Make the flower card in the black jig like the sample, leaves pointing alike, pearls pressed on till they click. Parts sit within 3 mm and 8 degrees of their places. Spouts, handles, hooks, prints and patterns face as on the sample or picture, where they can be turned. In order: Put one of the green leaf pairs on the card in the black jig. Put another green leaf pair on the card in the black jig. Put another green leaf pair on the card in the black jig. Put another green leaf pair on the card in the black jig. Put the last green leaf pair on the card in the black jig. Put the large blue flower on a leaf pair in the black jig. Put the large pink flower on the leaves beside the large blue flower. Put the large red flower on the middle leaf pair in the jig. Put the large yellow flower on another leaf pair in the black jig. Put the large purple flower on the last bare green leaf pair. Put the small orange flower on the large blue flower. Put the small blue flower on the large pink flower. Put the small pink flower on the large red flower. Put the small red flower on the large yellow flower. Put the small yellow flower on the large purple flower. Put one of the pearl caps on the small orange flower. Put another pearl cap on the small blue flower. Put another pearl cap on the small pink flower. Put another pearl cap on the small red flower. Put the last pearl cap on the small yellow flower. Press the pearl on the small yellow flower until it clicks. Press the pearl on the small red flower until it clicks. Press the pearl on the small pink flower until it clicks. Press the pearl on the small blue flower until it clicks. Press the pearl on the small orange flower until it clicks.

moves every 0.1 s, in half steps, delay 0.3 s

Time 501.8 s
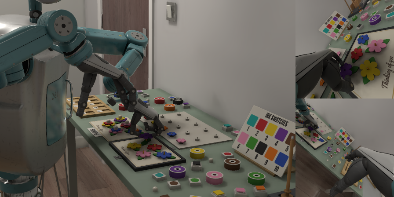C516 R477573500500600500591500542096t515488623i521606624m504606625e400551452 L500633611499600500401499510023t517480606i517428607m506456571e486565684

L500506500t500501500i500499500
L500502500t500502500i500498500
Lt499502500i500497500
Lt499505502i499494500m500500501
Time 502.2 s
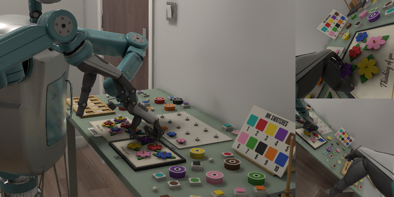C516 R477573499500600500591500542096t515488623i521606624m504606625e400551452 L500636612499600501401499510023t517480606i517428607m506456571e486567684

Lt499503501m500500502
hold
L500496500m500500502
L500492500
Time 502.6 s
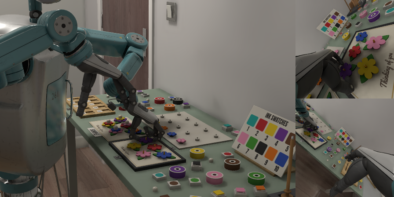C516 R477573499500600500591500542096t515488623i521606624m504606625e400551452 L500636612499600501401499510029t516484607i516423607m506456572e486567684

L500484500
L500476500
L502466506500504500500t501496499i501505500e498472514
L509454518500512500500e487456534
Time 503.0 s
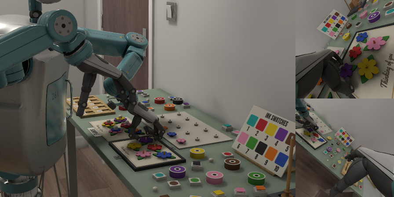C516 R477573499500600500591500542096t515488623i521606624m504606625e400551452 L500635612499600501401499510031t515485607i516421607m506456574e486567684

L519450539500522500500t501496499i501505500
L528456559500530500500i500501500
L535474573500532500500t500493498i500506498m500500498
L539498581498532500500t500498500i500501500m500500501
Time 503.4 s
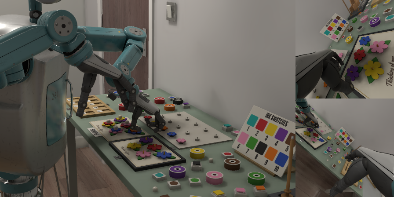C516 R477573499500600500591500542096t515488623i521606624m504606625e400551452 L501627614499600500401499516025t516481606i517426607m506456574e485561687

L541520583498534500500t500497500i501505499m500500499
L539536581500534498500t500502501i499498501m500500501e432496548
L534540567500532498500t500501501
L524532547500526500500
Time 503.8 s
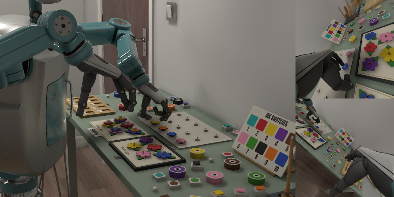C516 R477573499500600500591500542096t515488623i521606624m504606625e400551452 L508624629499600500408500538019t516477606i517429607m506456574e469555705

L515520529500518500500i500499500
L506510512
hold
hold
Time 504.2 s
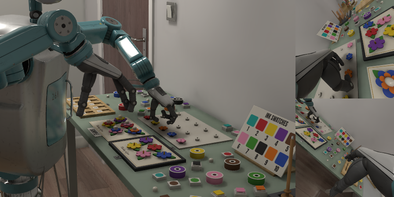C516 R477573499500600500591500542096t515488623i521606624m504606625e400552452 L514631642500600500417500556021t516478607i517428607m506456574e459554712

hold
L498508500
L498518500
L500522500
L500518498
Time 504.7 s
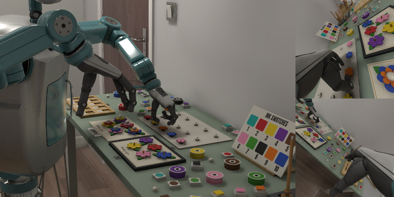C516 R477573499500600500591500542096t515488623i521606624m504606625e400551452 L515632643500600500419500558021t516478607i517428607m506456574e458554713

L500512498
L500508500
hold
L500502500
